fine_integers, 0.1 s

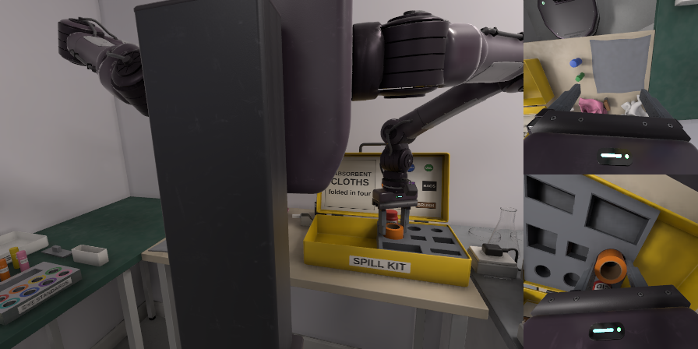R 430 -282 91, 0 -1 -100, -34 94 0, 53. L 419 311 312, 0 0 -100, 26 97 0, 110. Base. Camera -410 -133 450, 94 27 -22, 27 -96 -5
42955,-28172,9139,5495,-30908,75,5309,41902,31143,31153,4065,31150,8,11000,0,0,0

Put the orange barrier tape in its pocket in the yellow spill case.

42934,-28091,8675,5493,-30919,69,4530,41911,31160,31135,4065,31152,8,11000,0,0,0
